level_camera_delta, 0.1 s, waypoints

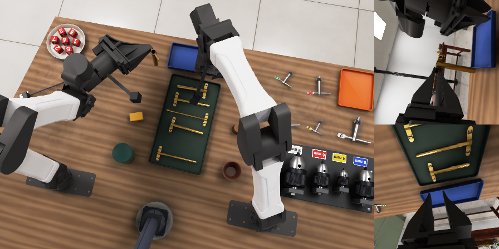R 57 878 337, 3 98 20, -98 -1 22, 28. L -107 775 373, 73 1 68, -2 100 0, 8. Camera 943, 0 98 21, 100 0 0

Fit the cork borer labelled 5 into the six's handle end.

R500500500498499500500 L500497500501500499492
